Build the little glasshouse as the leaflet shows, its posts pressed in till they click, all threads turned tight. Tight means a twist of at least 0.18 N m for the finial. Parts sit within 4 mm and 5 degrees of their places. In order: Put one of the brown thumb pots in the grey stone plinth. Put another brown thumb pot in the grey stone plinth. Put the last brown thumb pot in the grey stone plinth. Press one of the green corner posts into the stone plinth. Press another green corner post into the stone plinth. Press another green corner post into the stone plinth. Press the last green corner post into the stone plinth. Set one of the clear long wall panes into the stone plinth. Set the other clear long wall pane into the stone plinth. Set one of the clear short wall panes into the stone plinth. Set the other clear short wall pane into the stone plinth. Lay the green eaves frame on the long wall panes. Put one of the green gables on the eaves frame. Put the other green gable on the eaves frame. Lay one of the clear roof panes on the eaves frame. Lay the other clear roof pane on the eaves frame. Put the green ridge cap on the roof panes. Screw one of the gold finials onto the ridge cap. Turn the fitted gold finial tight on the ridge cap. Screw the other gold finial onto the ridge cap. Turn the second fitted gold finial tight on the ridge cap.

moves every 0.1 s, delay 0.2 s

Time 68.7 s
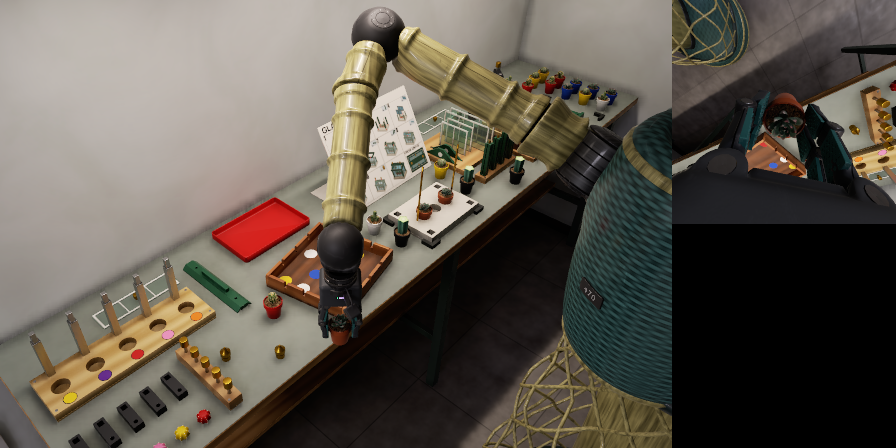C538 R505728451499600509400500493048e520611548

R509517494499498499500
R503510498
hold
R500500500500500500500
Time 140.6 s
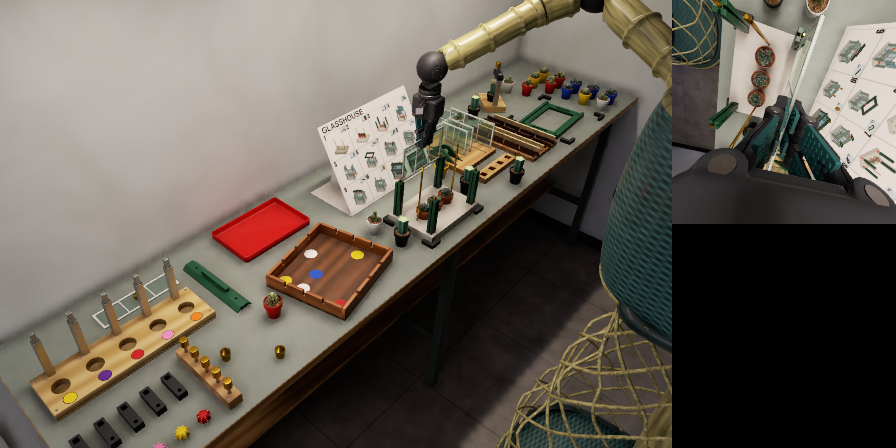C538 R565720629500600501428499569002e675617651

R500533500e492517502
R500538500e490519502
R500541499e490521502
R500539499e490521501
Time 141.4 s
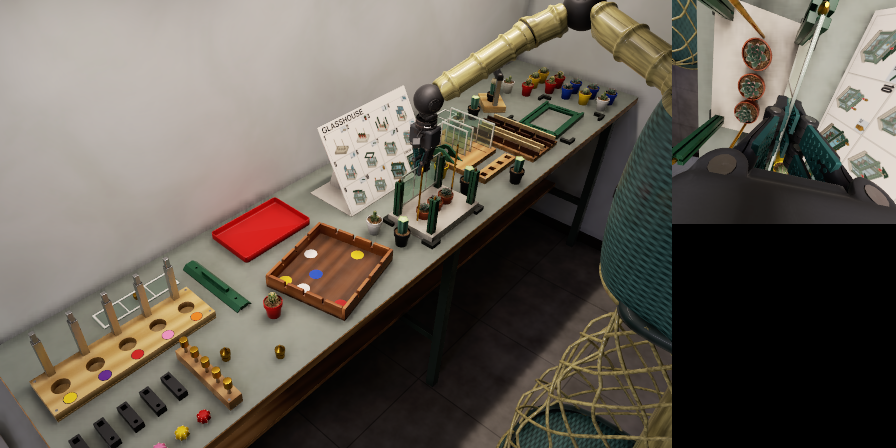C538 R565746630500600501428499569002e668632652

Re499502500
hold
hold
hold
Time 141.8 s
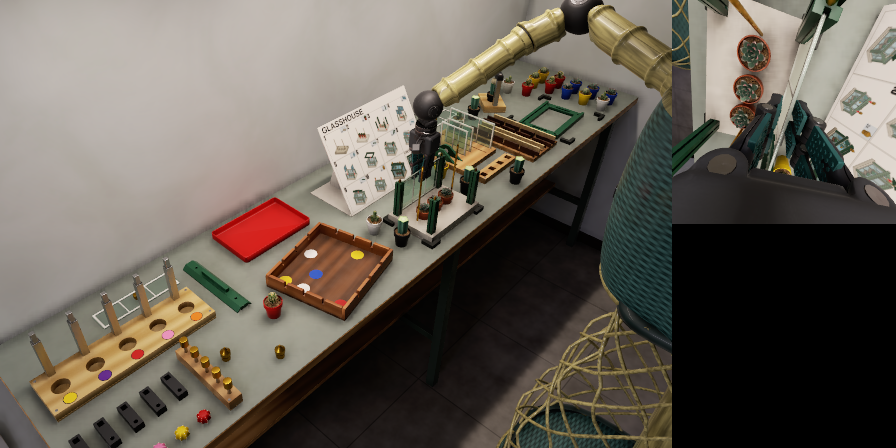C538 R565749629500600501428500570017e668633652

hold
hold
R500490500
R500479501500500500533
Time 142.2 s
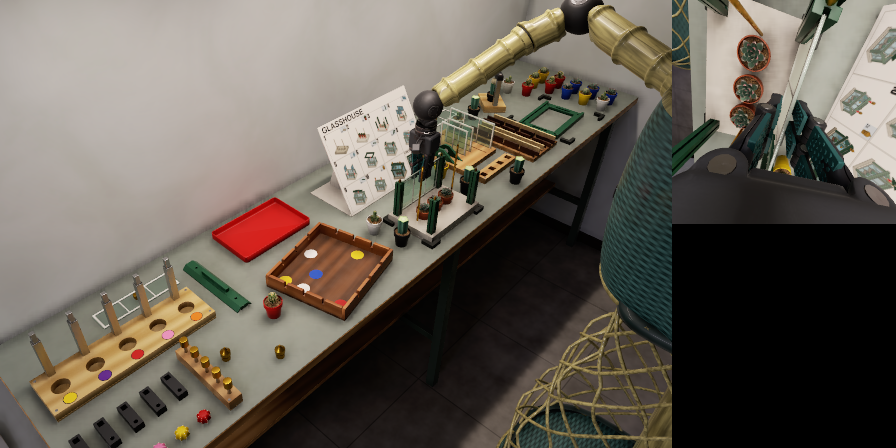C538 R565749629500600501428500569017e668633652

R503469505500501500500e512485502
R508465512500504500500e519484504
R516471527500509500500e527486507
R523482538500513499500e530492509
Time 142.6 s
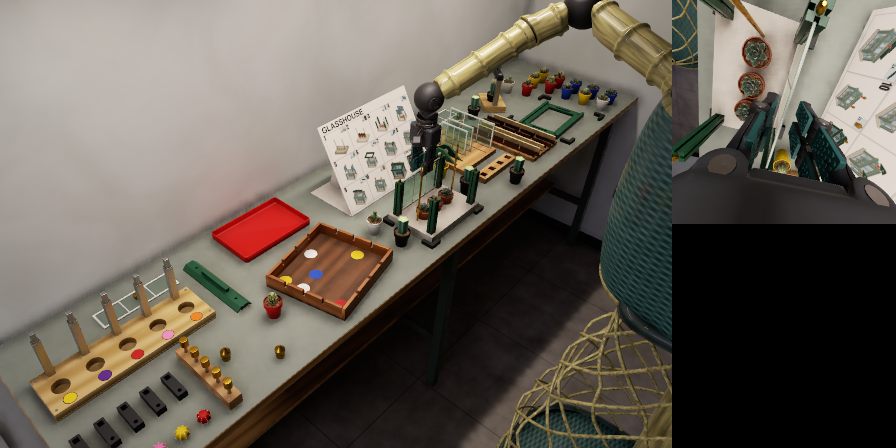C538 R566739631500600501429499571049e673626653

R525490543500516500500e531495509
R525494543500517500500e529497508
R524495541500517500500e527499507
R522496538500518500500e524500506
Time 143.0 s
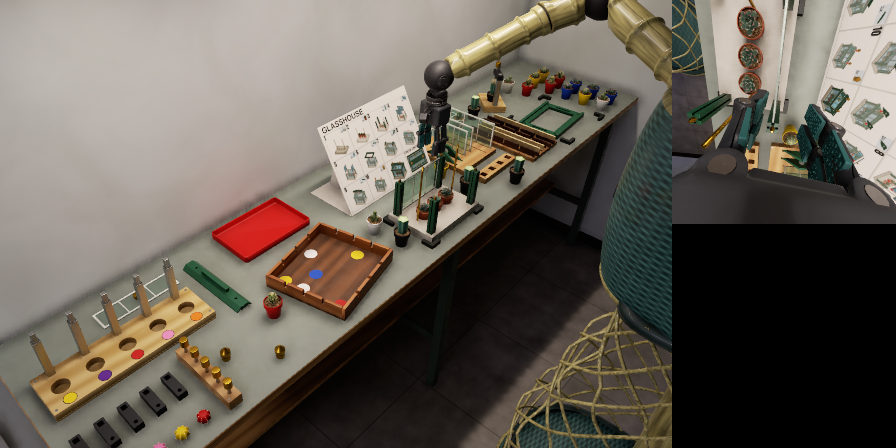C538 R574732645500600501442499582050e683624656

R521498535500518499500e521501505
R520498535500518499500e519500504
R520499534500518500500e519501504
R519498533500518500500e518500503
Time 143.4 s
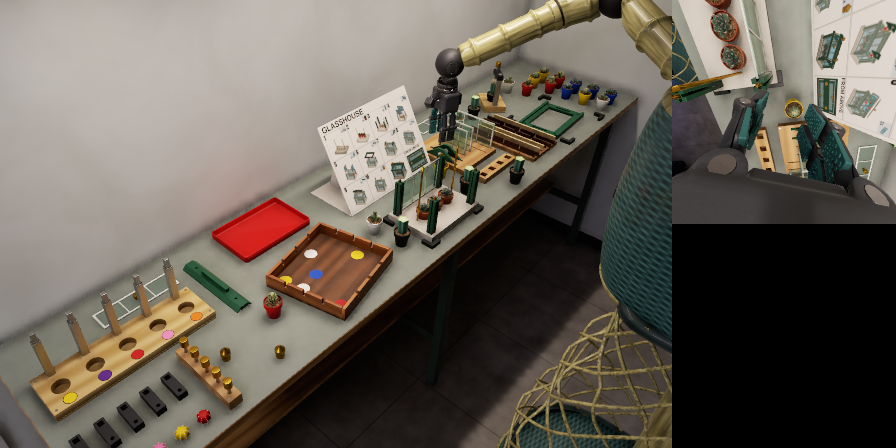C538 R586730664501600500470500595050e697624659

R519498532500518500500e516502503
R519499532501518500500e515503503
R519500532501518500500
R519500532500518500500
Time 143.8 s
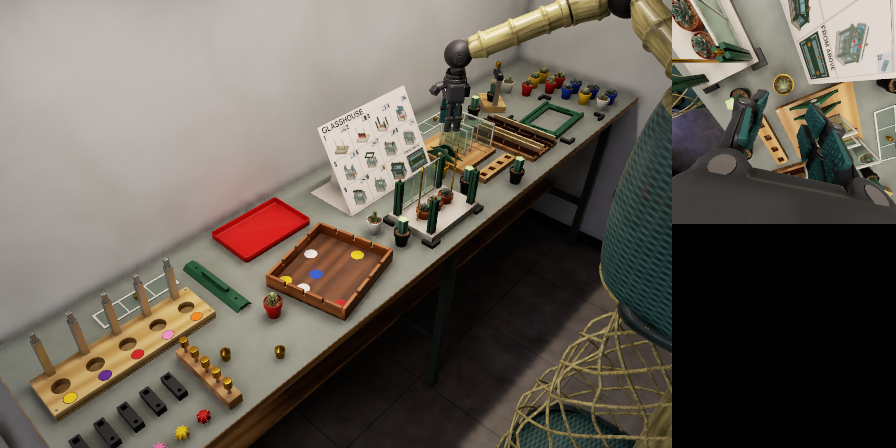C538 R594729679500600500497500600050e704625660

R519500533500518500500
R520501534500518500500e512504502
R520500534500518500500e511507503
R521501536501518500500e510505502
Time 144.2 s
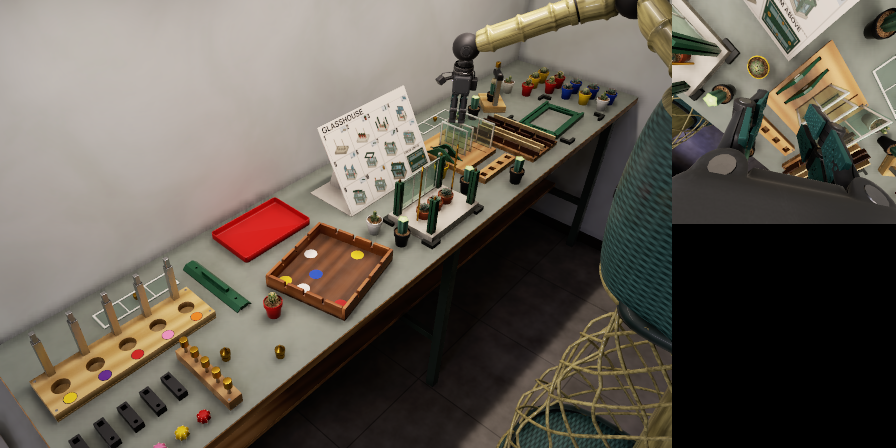C538 R603730694500600500525500597050e710626661

R523502539501518500500e509505502
R524503540500518500500e508507502
R525505541500517500500e506508502
R525507542501515500500e505510502
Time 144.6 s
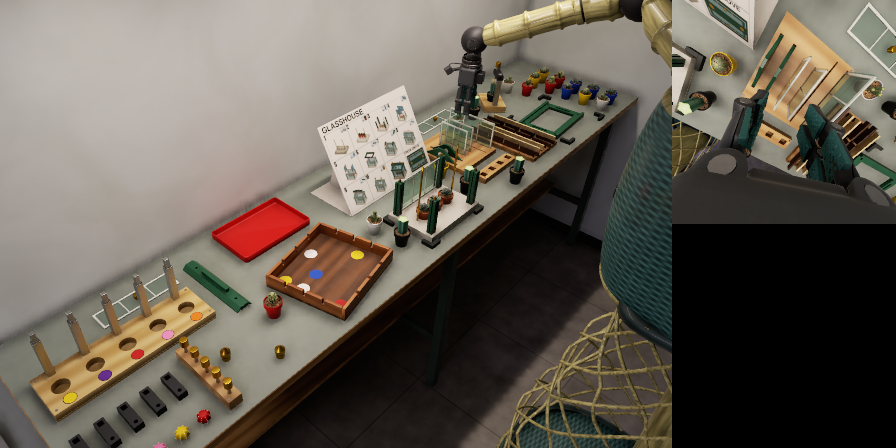C538 R613731711500600500551501586050e714629662

R521511536501512500500e501513503
R515515526501508499500e498513502
R507516514501504499500
R502516504
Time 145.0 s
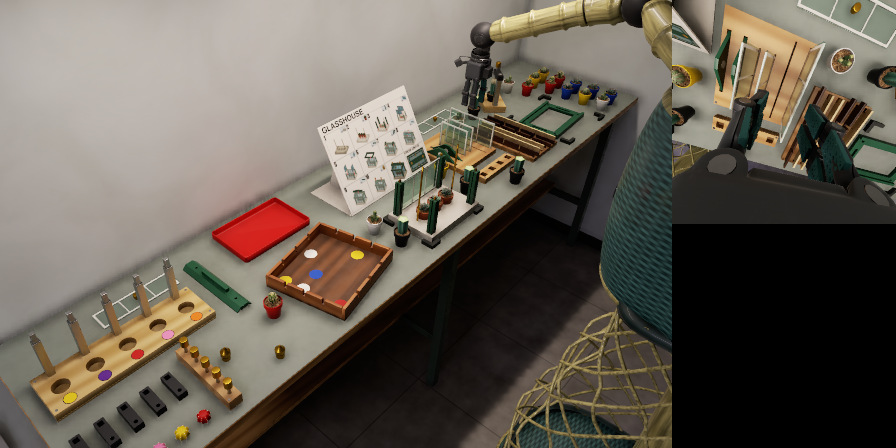C538 R623735728500600500568501574050e715634663

R500509500
hold
R500499499
hold
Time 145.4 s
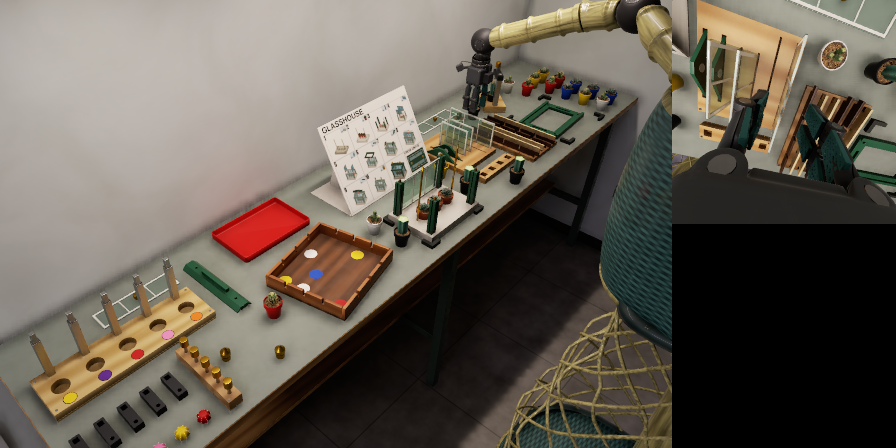C538 R624740730500600500569500572050e713636663

hold
hold
R499499498
hold
hold
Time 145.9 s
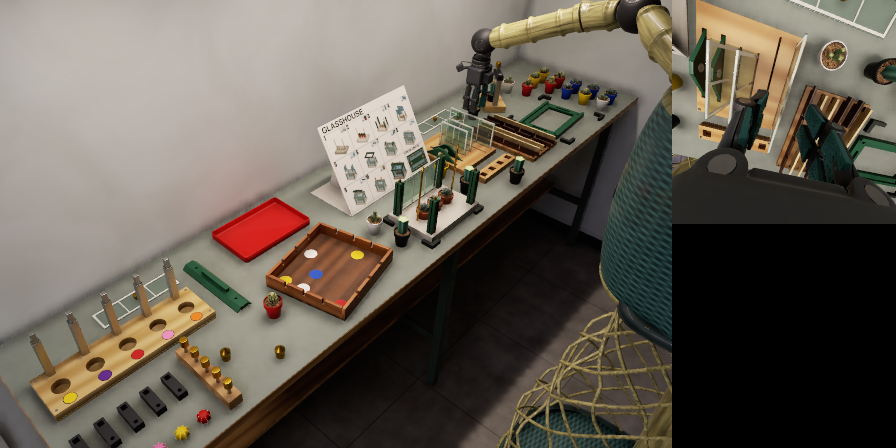C538 R624740730500600500569500572050e713636663

hold
R500508499500501501470
R500517499
R500525500
R500527500
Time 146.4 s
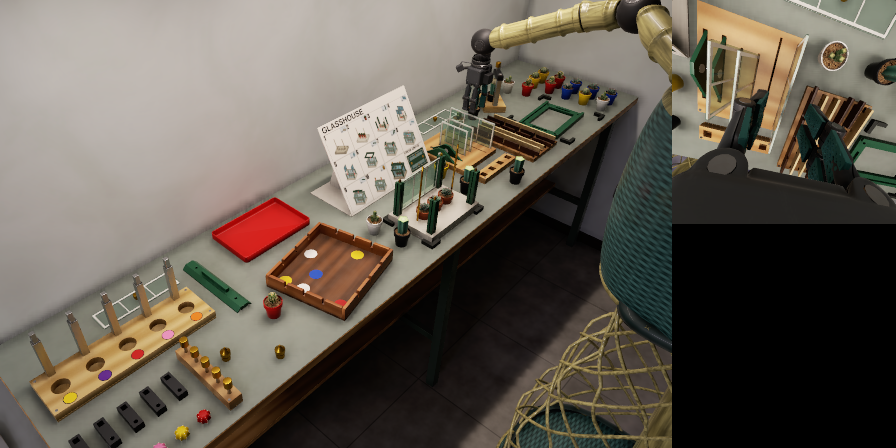C538 R624743730500600500570500572042e713638664

R500525499e496514501
R500517499e497511501
R500508499e497506501
Re500501500
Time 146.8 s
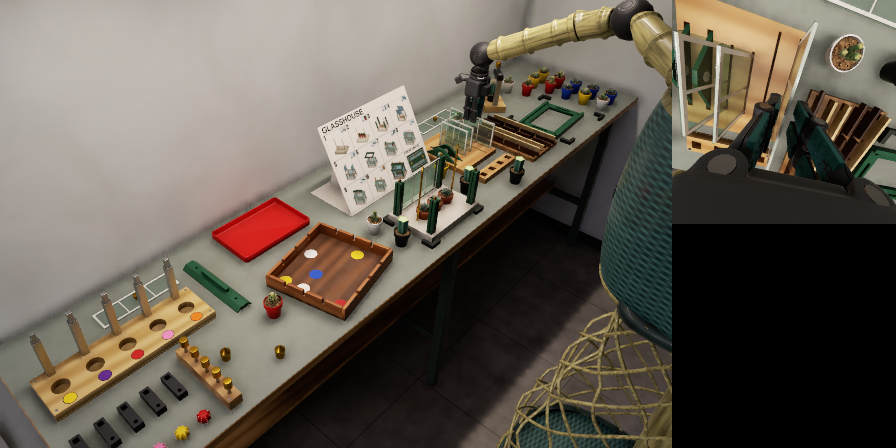C538 R624754730500600500570500572020e710644664

hold
R500499499500500500480
hold
hold
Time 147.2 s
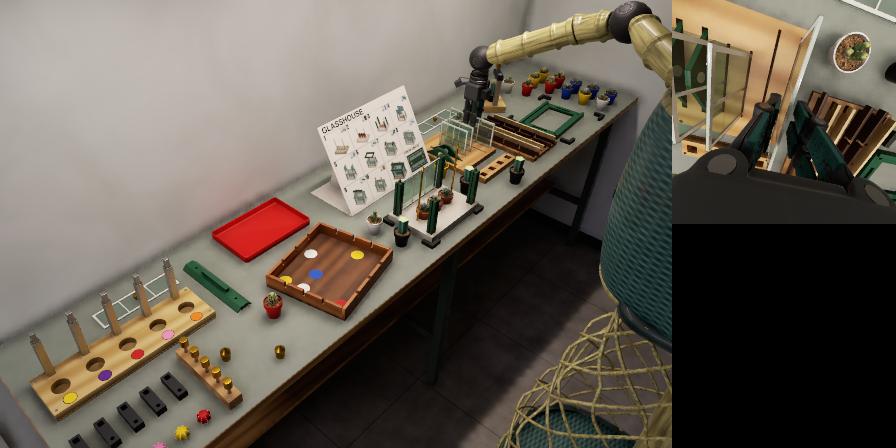C538 R624755730499600500570500572020e710644664

hold
hold
R500493499
R500486499
